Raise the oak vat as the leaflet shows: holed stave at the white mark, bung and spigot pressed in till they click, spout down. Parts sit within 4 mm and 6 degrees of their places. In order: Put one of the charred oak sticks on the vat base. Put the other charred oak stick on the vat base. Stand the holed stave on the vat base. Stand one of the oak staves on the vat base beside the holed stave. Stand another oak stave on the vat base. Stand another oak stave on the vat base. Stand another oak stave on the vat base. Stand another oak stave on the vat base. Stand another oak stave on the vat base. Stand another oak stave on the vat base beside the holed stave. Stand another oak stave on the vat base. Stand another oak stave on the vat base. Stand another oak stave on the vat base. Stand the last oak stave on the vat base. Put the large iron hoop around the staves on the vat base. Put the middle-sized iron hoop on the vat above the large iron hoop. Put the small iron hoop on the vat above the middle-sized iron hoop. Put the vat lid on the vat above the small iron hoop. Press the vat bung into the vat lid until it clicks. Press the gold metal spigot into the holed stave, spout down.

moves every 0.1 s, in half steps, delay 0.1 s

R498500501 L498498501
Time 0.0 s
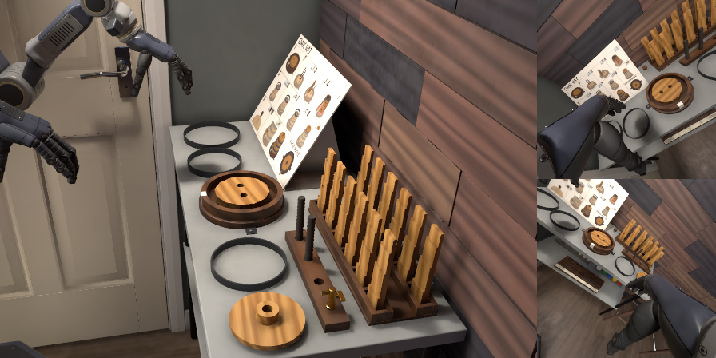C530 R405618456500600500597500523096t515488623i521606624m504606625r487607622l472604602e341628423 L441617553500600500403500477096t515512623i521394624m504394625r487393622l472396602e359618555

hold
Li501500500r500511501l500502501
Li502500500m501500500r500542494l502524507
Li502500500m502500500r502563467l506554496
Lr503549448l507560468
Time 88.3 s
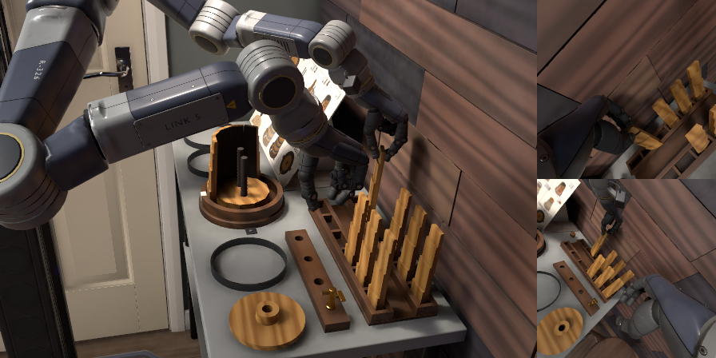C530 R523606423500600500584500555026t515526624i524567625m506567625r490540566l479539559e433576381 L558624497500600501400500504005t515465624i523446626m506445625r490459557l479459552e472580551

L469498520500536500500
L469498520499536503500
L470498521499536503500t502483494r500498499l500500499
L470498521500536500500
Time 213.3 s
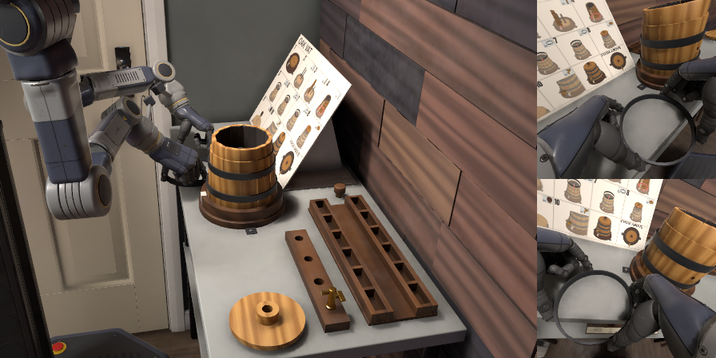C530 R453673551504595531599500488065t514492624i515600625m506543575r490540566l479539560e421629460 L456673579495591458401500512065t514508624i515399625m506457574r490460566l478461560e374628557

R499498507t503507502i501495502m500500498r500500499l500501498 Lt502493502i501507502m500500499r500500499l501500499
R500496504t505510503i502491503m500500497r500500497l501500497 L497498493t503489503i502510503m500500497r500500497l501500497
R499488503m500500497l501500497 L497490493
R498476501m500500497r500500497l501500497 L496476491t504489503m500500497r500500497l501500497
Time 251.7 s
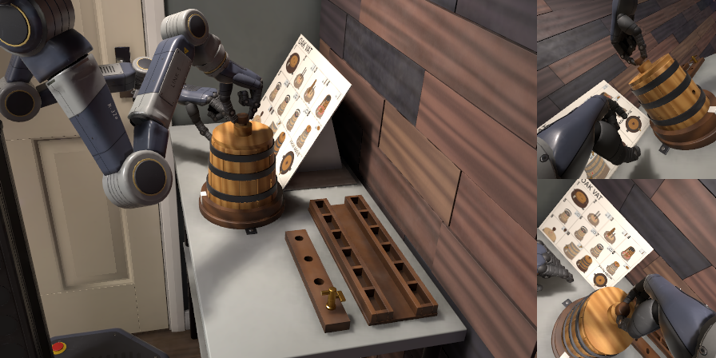C530 R489620528506600503588494547011t515529624i515565625m507544566r490540559l479540553e447619454 L473646564553582479424557530037t515489625i515417625m506457574r490460566l478461560e359622550

Rt500499500i500501500l500499501
Rt500498500i500502500
Rt500498500l500500501
hold
hold
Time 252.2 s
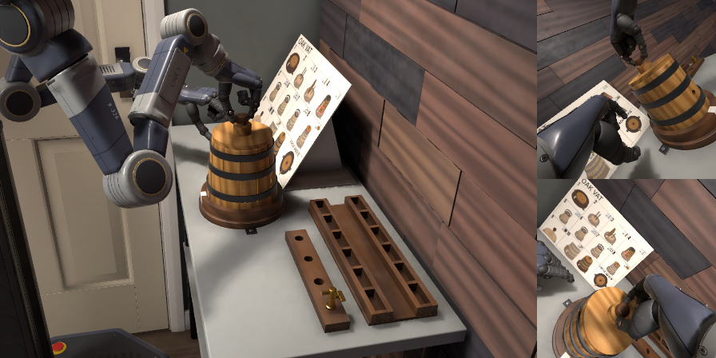C530 R488620529506600503588494547015t515526624i515568625m507544567r490540560l478540554e448619455 L473646564553582479424557530037t515489625i515417625m506457574r490460566l478461560e359622550

R497492499e509494496
R497484499t500499500i500501500m500500502r500500502l500500502e516490497
R497480499
R498482501i500501500m500500502r500500502l501499502
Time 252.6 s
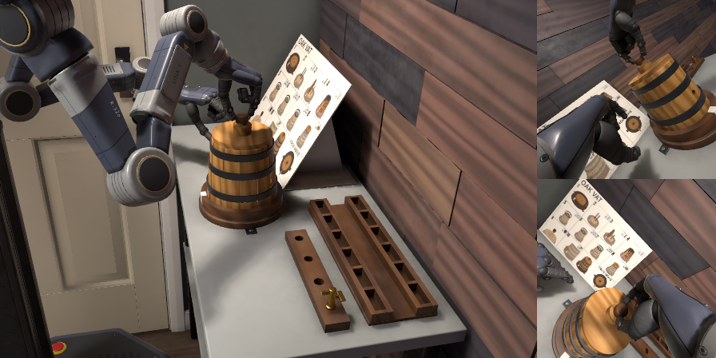C530 R488618528506600503588494547016t515525624i515568625m507544568r490540561l478540555e449617454 L473646564553582479424557530037t515489625i515417625m506457574r490460566l478461560e359622550

R497490499t500499500i500501500m500500502r500500502l501499502
R497496499m499501503r500500502l501499502
Rm499500502r500500502
Rt500503500i500497500m500500504r500500503l500500502
Rt500504500i500496500
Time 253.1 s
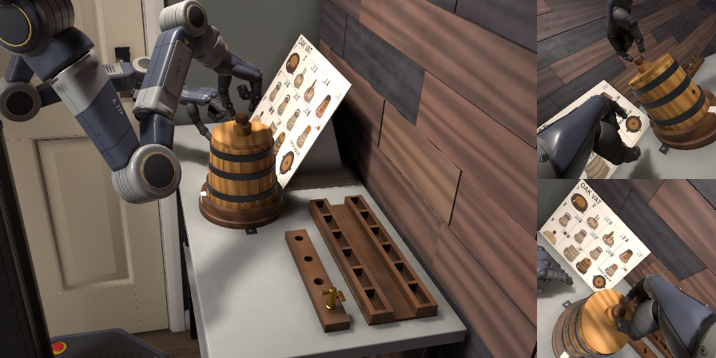C530 R488616528506600503588494547017t515524624i515570625m506544571r490540564l479538558e451616455 L473646564553582479424557530037t515489625i515417625m506457574r490460566l478461560e359622550

Ri500496500
Rt500503500i500496500
Rt500503500i500496500
Rt500503500i500496500
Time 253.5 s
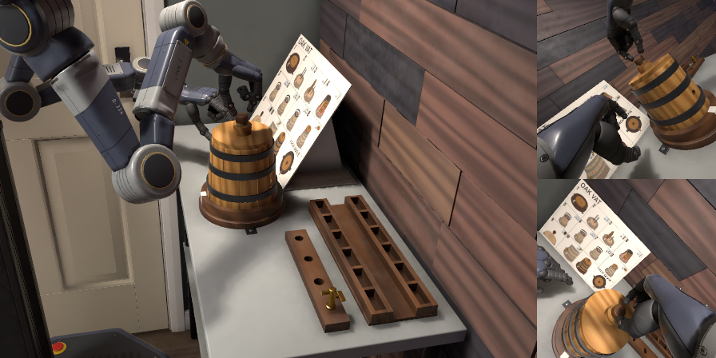C530 R488616528506600503588494547011t515528624i515565625m507544574r490540566l479539559e451616455 L473646564553582479424557530037t515489625i515417625m506457574r490460566l478461560e359622550

Rt500503500i501495500
Rt500503500i501495500
Rt500503500i501495500
Rt500503500i500496500
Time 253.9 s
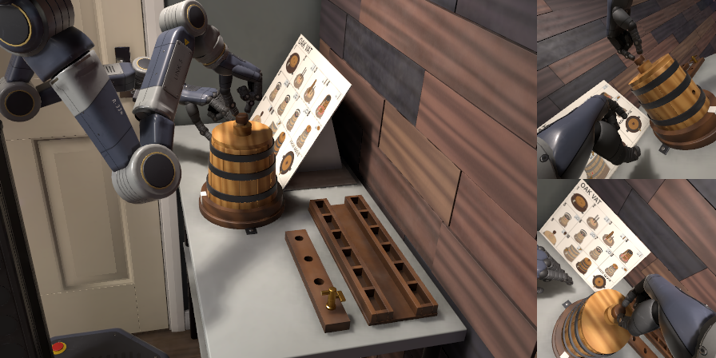C530 R488616528506600503588494547005t515532624i516560625m507544574r490540566l479539559e451616455 L473646564553582479424557530037t515489625i515417625m506457574r490460566l478461560e359622550

Rt500503500
Rt500503500
Rt499501500i500498499
Rt500507498i501491497m500500499r500500499l500501499
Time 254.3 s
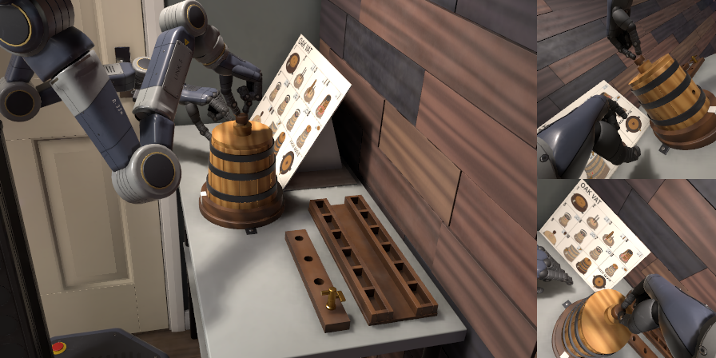C530 R488616528506600503588494547000t516536624i516556625m507544574r490540566l479539559e451616455 L473646564553582479424557530037t515489625i515417625m506457574r490460566l478461560e359622550

Rt500502499i500498499m499500500r499500500l500501500
Rt501508497i501493497m500500498r500500498l500500499
Rt501508497i501493497m500500497r500500497l501500497
Rt501513495i502487495m500500497
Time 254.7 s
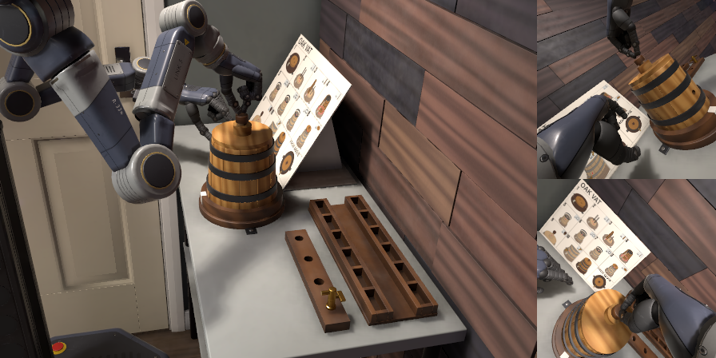C530 R488616528506600503588494547000t515540623i517551624m506544573r490540565l478539559e451616455 L473646564553582479424557530037t515489625i515417625m506457574r490460566l478461560e359622550

Rt501506498i501495498m500500497r500500497
Rt500499501i500501501m500500497r500500497l501501498
R500502500t500498501i500502501m500500497l500501498
R501506502501500497500t500499500m500500497r500501498
R501510502t500499501i499504501m500499506r500500506l500499505
